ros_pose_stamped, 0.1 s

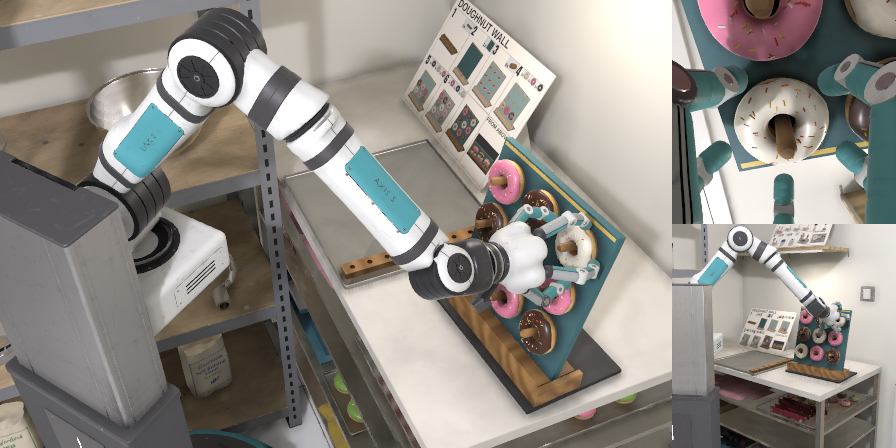R 362 -618 299, 85 -42 -32, 45 26 86, 87, tips 0 -53 146, 49 -17 146, 30 41 146, -30 41 146, -48 -16 146. Base. Camera -563 -835 1146, 62 43 -66, 54 -84 -3
pose: {position: {x: 0.3623, y: -0.6184, z: 0.2986}, orientation: {x: 0.576, y: 0.571, z: 0.192, w: 0.553}}
gripper: {position: 0.0873}
thumb: {thumb_x: 0.0000, thumb_y: -0.0527, thumb_z: 0.1462}
index: {index_x: 0.0486, index_y: -0.0165, index_z: 0.1461}
middle: {middle_x: 0.0302, middle_y: 0.0411, middle_z: 0.1464}
ring: {ring_x: -0.0301, ring_y: 0.0414, ring_z: 0.1464}
little: {little_x: -0.0484, little_y: -0.0165, little_z: 0.1460}
base: {forward: 0.0000, left: 0.0000, turn_left: 0.000}

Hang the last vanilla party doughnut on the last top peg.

pose: {position: {x: 0.3389, y: -0.6043, z: 0.3047}, orientation: {x: 0.575, y: 0.572, z: 0.193, w: 0.552}}
gripper: {position: 0.0883}
thumb: {thumb_x: 0.0000, thumb_y: -0.0524, thumb_z: 0.1468}
index: {index_x: 0.0494, index_y: -0.0165, index_z: 0.1471}
middle: {middle_x: 0.0310, middle_y: 0.0422, middle_z: 0.1461}
ring: {ring_x: -0.0302, ring_y: 0.0417, ring_z: 0.1465}
little: {little_x: -0.0497, little_y: -0.0169, little_z: 0.1460}
base: {forward: -0.0001, left: 0.0000, turn_left: 0.000}
